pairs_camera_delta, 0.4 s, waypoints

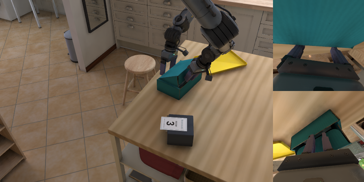R 276 -69 1302, -30 49 82, -88 20 -44, 26. L 175 -116 1431, -7 85 52, -64 36 -68, 88. Base. Camera 904, -7 -76 -64

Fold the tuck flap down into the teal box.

R: position x=+7 y=+16 z=+7 rotation rx=-3.9 ry=+3.1 rz=-3.4 grip=-1 | L: position x=+2 y=+2 z=-1 rotation rx=-0.1 ry=-0.2 rz=-0.7 | base forward=+0 left=+0 turn_left=+0.0
